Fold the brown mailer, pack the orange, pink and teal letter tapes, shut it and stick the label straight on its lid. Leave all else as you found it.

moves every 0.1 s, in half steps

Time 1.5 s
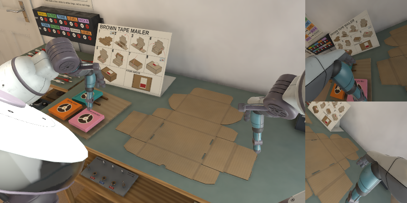C537 R576650402501600500515500599119t521486652i530630654m506630655e593532283 L440641454500600499485499401119t522514652i530370654m506370654e334631395

hold
Ri499500500m500498500
Ri497500500m500476498
Ri494500500m501446482
Ri493500499m502434454
Rm502453449
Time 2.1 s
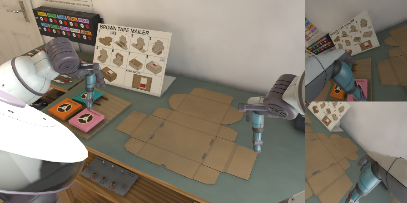C537 R576650402501600500515500599089t521486652i523627654m507564622e593532283 L440641454500600499485499401119t522514652i530370654m506370654e334631395

Rm502480464
hold
Rm500498492
Rm500500494
B500501499
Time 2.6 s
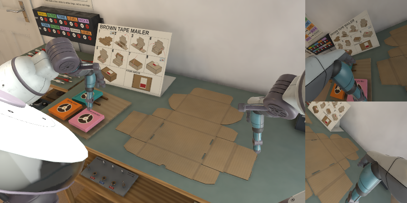C537 R576650402501600500515500599083t521486652i522625654m508554594e593532283 L440641454500600499485499401119t522514652i530370654m506370654e334631395

B501504496
B503509492
B505514487
B506518483
B507522480
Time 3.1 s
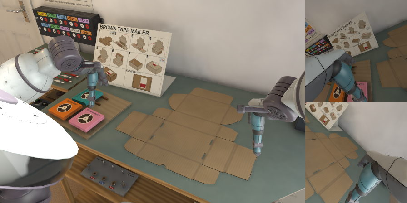C537 R576650400501600500520500598083t521486652i522625654m508554593e589532280 L442641457500600499481499402119t522514652i530370654m506370654e334631402

B509525477
B510529474
B511531471
B512534469
B513535467
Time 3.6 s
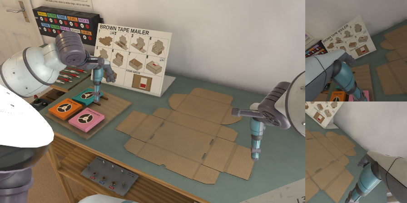C537 R574650394501600500530500595083t521486652i522625654m508554593e575532274 L448641465500600499471499404119t522514652i530370654m506370654e334631420

B513537465
B513537465
B513538465
B513537465
B513537465
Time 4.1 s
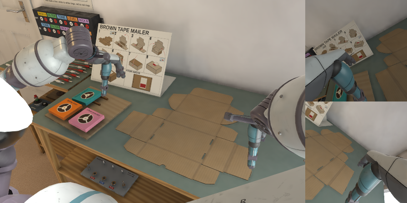C537 R572650386501600500542500591083t521486652i522625654m508554593e557532267 L456641474500600499458499409119t522514652i530370654m506370654e337631444

B513535467
B512533469
B511531471
B510528474
B508525477
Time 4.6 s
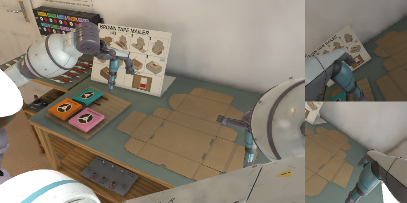C537 R569650380501600500552500586083t521486652i522625654m508554593e541532264 L463641480500600499449499414119t522514652i530370654m506370654e343631464

B507521480
B506517484
B504513488
B503509492
hold
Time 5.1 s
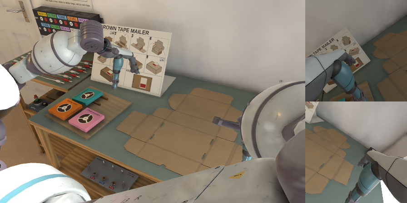C537 R568650378501600500556500583083t521486652i522625654m508554593e533532263 L467641483500600499445499417119t522514652i530370654m506370654e346631474

hold
hold
hold
hold
hold
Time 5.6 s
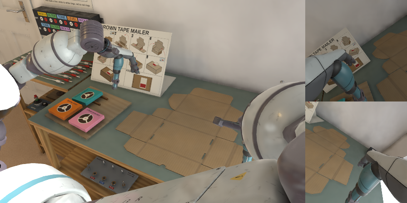C537 R568650378501600500556500583083t521486652i522625654m508554593e533532263 L467641483500600500445499417119t522514652i530370654m506370654e346631474

R500498500 L500498500
R500488500e512516478 L500488500e511512496
R500474500e524526460 L500472500e518516489
R500460500e524520458 L500460498e521506485
R500450498e519510461 L500450498502500500500e525496486
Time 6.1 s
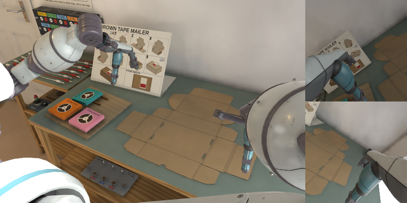C537 R568643378501600500556500583083t521486652i522625654m508554593e536535256 L467634482500600500445500417119t522514652i530370654m506370654e349632472

R500444500e515504464 L498446500e525490488
R500452502500500498500e513498474 L500452500e520482489
R500460502e511494482 L502460500e514478490
R500464500e511492484 L502462500e512480490
R502458500e511492484 L500458500e512478490
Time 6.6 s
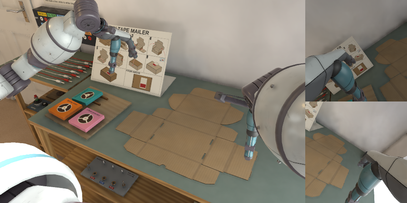C537 R568630378501600500556499583083t521486652i522625654m508554593e539534249 L467621483500600500445500417119t522514652i530370654m506370654e354628469

R500458500e511492484 L500458500e512478490
R500460500e511492486 L500460500e512478490
R500460502e511496486 L500462500e514482488
R500464500e513500486 L500464502e517486487
R500474500500500502500e514502488 L500474500e513490484
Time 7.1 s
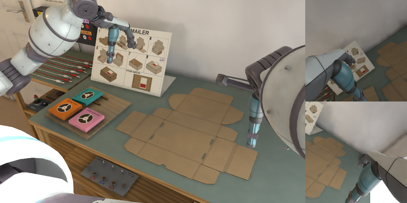C537 R568620378501600500556499583083t521486652i522625654m508554593e542533245 L467611483500600500445500417119t522514652i530370654m506370654e358623466

Re516512493 Le513502484
L500502500
hold
Re500506498
hold
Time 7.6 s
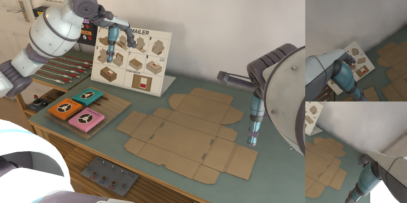C537 R568619378500600500556500583083t521486652i522625654m508554593e544535244 L467611483500600500445500417119t522514652i530370654m506370654e359624464

Ri499499500
Rt500503501i499496500 L520516479t500497501i500503501m500504500e499488504
Rt500507501i500493500 L546546449498498500500t500493501i500507501m500507500e503474509
Rt500510501i500494499 L561568432t500490501i500510501m500510500e520490502
Rt500511501i500493499 L566574427t500490500i500510500m500511500e541520489
